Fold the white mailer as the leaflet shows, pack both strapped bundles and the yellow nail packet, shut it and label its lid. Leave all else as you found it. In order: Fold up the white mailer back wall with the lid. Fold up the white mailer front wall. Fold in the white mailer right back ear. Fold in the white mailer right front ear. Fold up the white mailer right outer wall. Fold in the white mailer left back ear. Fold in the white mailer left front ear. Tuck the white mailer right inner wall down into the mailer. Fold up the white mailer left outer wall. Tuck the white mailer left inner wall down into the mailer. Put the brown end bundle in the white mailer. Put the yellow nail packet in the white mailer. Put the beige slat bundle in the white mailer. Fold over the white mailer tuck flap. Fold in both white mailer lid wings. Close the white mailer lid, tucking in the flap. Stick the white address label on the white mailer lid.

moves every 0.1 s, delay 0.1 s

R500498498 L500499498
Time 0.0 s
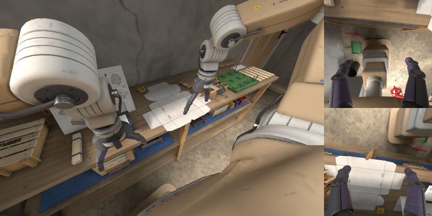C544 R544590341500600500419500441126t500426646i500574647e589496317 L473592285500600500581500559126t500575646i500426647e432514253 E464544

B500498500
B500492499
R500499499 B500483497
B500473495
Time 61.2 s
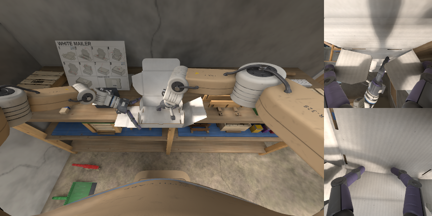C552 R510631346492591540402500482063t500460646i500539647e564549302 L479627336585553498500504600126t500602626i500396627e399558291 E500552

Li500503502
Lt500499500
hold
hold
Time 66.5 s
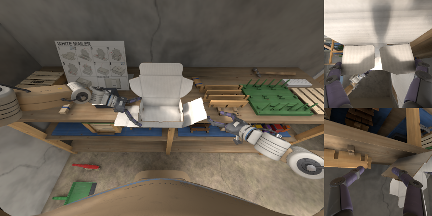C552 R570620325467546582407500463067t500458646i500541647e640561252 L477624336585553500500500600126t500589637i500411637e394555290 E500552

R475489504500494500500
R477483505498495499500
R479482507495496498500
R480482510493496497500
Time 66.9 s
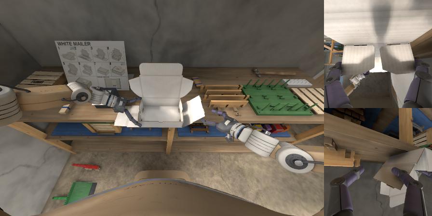C552 R560616328461547579411500455067t500458646i500541647e638560257 L476624336585553500500500600126t500589637i500411637e394555289 E500552

R481483511492496496500
R481484511491497495500
R480488510490499495500
R479491508490502495500
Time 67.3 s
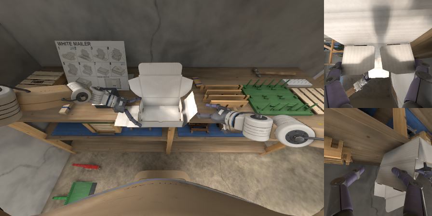C552 R553610332460556572413499451067t500458646i500541647e636554265 L476624336585553500500500600126t500589637i500411637e394555289 E500552

R478493506490504494500
R479494505491505494500
R484496505492505495500
R489497503494503497500
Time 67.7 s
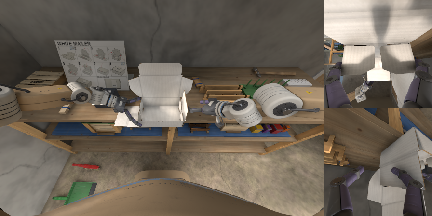C552 R544608335468568565410500456066t500458646i500541647e620543286 L477624336585553500500500600126t500589636i500411637e394555289 E500552

R495499500496502498500
R498499498
hold
R499499498500500500500
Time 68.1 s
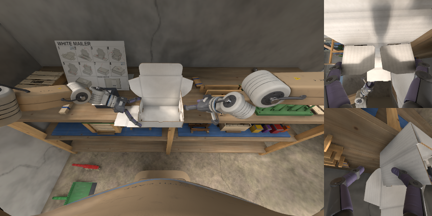C552 R542607336471572563409500458066t500458646i500541647e616540289 L477624336585553500500500600126t500589636i500411637e394555289 E500552

hold
R500499499 Li500502501
R500499499 Lt500496503i500508504
R499499499 Lt500491505i500515507
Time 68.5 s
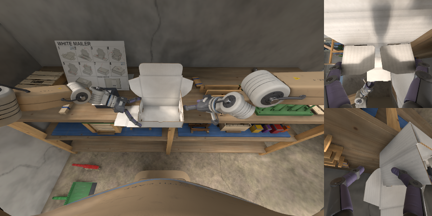C552 R542607336471572563409500458066t500458646i500540647e616541289 L477624336585553500500500600126t500589636i500412638e394555289 E500552

R498499499 L499499499t500487506i500521508
R497499500 L498499499i500519507
R496498500499500500500i500502500 L498499498t500489505i500517506
R495498500e494494505 L498499499t500482509i500524509
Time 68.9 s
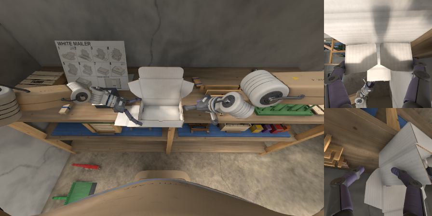C552 R541607336471572563409500458065t500458646i500540647e615541290 L476624336585553500500500600126t500583640i500421642e394555289 E500552

R495498500498501501500e493493504 L498499499t500486507i500517508
R495499499497503502500e493497505 Lt500489506i500513507
R495500498495506504500 L499500498t500487506i500518508
R494501496493508507500i500503500 Lt500490505i500516506
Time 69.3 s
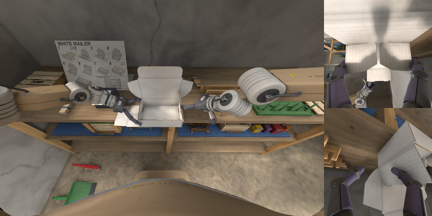C552 R539607336471574561408496460065t500458646i500540647e612538292 L475624336585553501500500600126t500582641i500419643e394555289 E500552

R493501495491510509500 Lt500492504i500513505
R493502494490512510500 Lt500493504i500511505
R492503494489513511500i500506501 L501500498t500493504i500509504
R491503494489513511500i500508501 Li500508504
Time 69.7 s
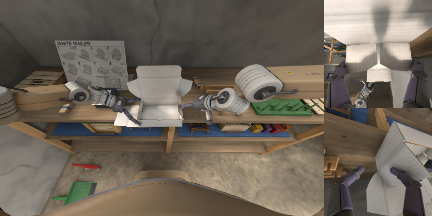C552 R537608334470577556405483472062t500458646i500536646e611539293 L475624336585553500500500600126t500584641i500420643e393555289 E500552

R490505495490511511500i500510501 Lt500493503i500507503
R489507496493508510500i500512501 Li500506503
R488511497496505508500i500512501
R487513498498502506500i500513501 Lt500494503i500506503
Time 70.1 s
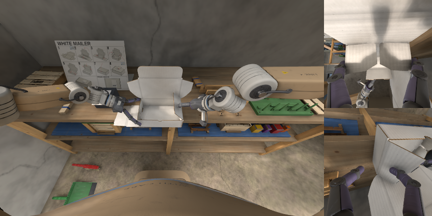C552 R534611333466579550407465491062t500458646i500537646e610543293 L475624336585553500500500600126t500583641i500418642e394555289 E500552

R489512498499501505500i500512500
R492508498
R496503499i500504500 Li500506503
Ri500501500
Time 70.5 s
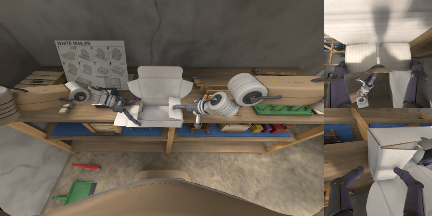C552 R530615332462578550409460493073t500458646i500547647e610547293 L475624336585553500500500600126t500583641i500418642e394555289 E500552

R500500499i500499500
Ri500497500
R501499499500500500500i500496500
R501499499i500494500 Lt500495503
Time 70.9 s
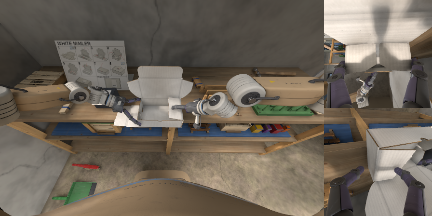C552 R529616332462578550409459493074t500458646i500548647e610547293 L475624336585553500500500600126t500583641i500417642e394555289 E500552

Ri500493500
Ri500492500
Ri500492500
Ri500492500
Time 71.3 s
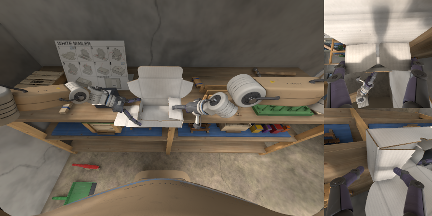C552 R529616332461578550409459493071t500458646i500545647e610547293 L475624336585553501500500600126t500584642i500417642e394555289 E500552

Ri500493500
Ri500493500
hold
Rt500505500i500493500
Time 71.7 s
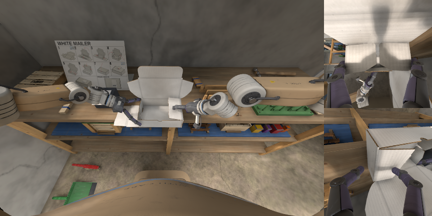C552 R529616332461578550409459493067t500458646i500541647e610547293 L475624336585553501499500600126t500584642i500417642e394555289 E500552

R499500499500500498500i500494500
R498502499500500497500t500505500i500495500
R496504499500500494500t500505500i500495500
R495505498500500491500t500505500i500495500
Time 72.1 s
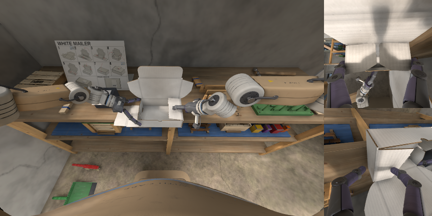C552 R529616332463578550408461493059t500463646i500538647e608547294 L475624336585553501499500600126t500584642i500417642e394555289 E500552

R494506498500500490500t500505500i500495500
R494508498500500489500t500505500i500495500
R495509498500500488500t500505500i500495500
R497510499500500488500t500505500i500501500e465494510
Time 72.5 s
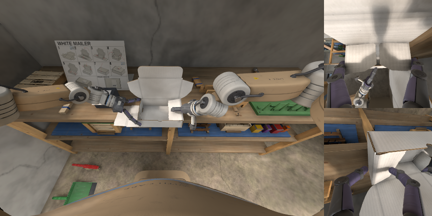C552 R527619332473582550404472493048t500469646i500534646e598545298 L475624336585553501499500600126t500584642i500417642e394555289 E500552

R499511499500500488500t500505500i500501500
R501511499500500488500t500505500
R501511498500501489500t500502500
R502509498500501491500t500505499i500491499e474497503
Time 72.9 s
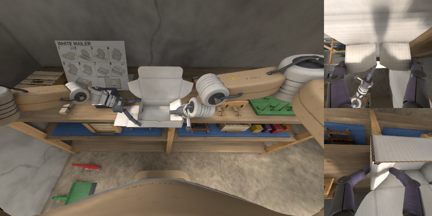C552 R527624332486586550401488493044t500475646i500535646e586544302 L475624336585553501500500600126t500584642i500417642e394555289 E500552

R503507498500500493500i500489499e481494502
R504504499500500495500t500505499e487494501
R504502499500500497500t500505499i500491499
R504500498t500506498i500491498
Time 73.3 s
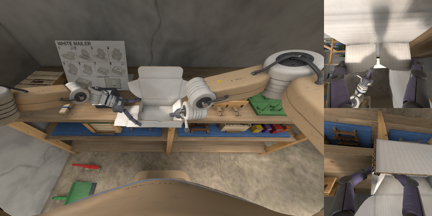C552 R528627332495587550400498493034t500479645i500529646e578542303 L475624336585553501500500600126t500584642i500417642e394555289 E500552

R505499498500500499500t500507498i500490498e500497500
R505498498t500507498i500489497e500495500
R504497498t500506498i500488497e499491500
R503497498t500507499i500487497e500491501
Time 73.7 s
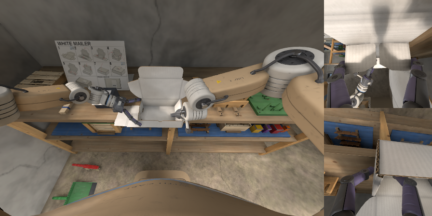C552 R529627332497587550400500493023t500484644i500524645e577540303 L475624336585553500500500600126t500583642i500417642e394555289 E500552

R503498498t500507498i500488497
Rt500508498i500488496
R502498498t500510497i500488496
R502498498t500510497i500487496
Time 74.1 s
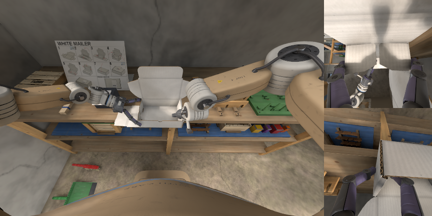C552 R530627331497587550400500493011t500489643i500517644e577538303 L475624336585553500500500600126t500583642i500417642e394555289 E500552

Rt500510497i500487496
Rt500510496i500487495
hold
R501499499t500511495i500486494
Rt500513494i500483493
Rt500514493i500481491
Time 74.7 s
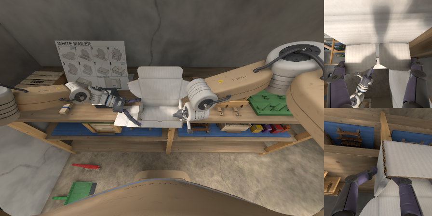C552 R531627331497587550400500493004t500493644i500513644e578538303 L475624336585553500500500600126t500583642i500417642e394555289 E500552

Rt500510496i500486495
hold
Ri500487495 Lt500496502i500505502
Rt500509496i500488495 Lt500499501i500501501
Rt500508497i500489496 Lt500501499i500499499
Ri500490496 Lt500503498i500497498
Rt500507497i500491497 Lt500505496i500495496
Lt500511490i500489491
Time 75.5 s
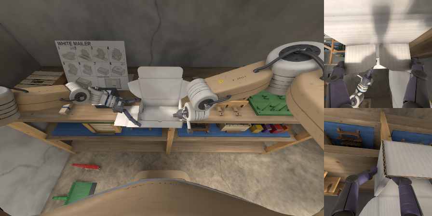C552 R530627331497587550400500493005t500493645i500514645e578538303 L475624336585553500500500600126t500585641i500415641e394555289 E500552

Rt500508497i500489496 Lt500508493i500492493
Li500495496
Li500499499
Lt500499500
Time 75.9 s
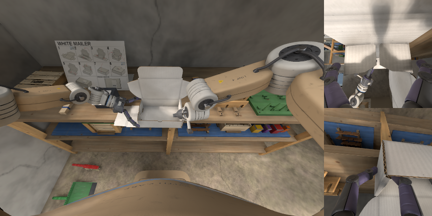C552 R530627331497587550400500493005t500493645i500514645e578538303 L475624336585553500500500600126t500595633i500406634e394555289 E500552

L500498499
R501500498
R501501498 L499498499
R501502498 L499498499
L498497499
R501502498t500508496i500487495 L495497498
